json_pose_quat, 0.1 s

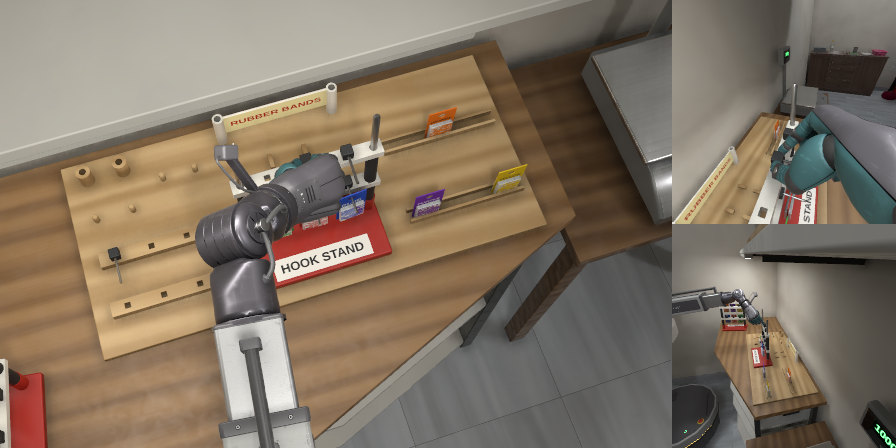R 710 -249 262, 60 -11 -79, -13 -99 4, 0, tips 16 36 121, 16 62 122, 7 33 70, -8 28 64, -17 31 56. Camera 230 -79 1324, 33 -15 -93, -39 -92 1
{"arm": {"position": [0.710, -0.249, 0.262], "rotation": [0.040, 0.945, -0.054, 0.322], "gripper": 0.000, "thumb": [0.016, 0.036, 0.121], "index": [0.016, 0.062, 0.122], "middle": [0.007, 0.033, 0.070], "ring": [-0.008, 0.028, 0.064], "little": [-0.017, 0.031, 0.056]}}

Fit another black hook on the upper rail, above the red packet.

{"arm": {"position": [0.709, -0.250, 0.256], "thumb": [0.016, 0.048, 0.117], "index": [0.018, 0.050, 0.119], "ring": [-0.009, 0.029, 0.063], "little": [-0.017, 0.032, 0.057]}}
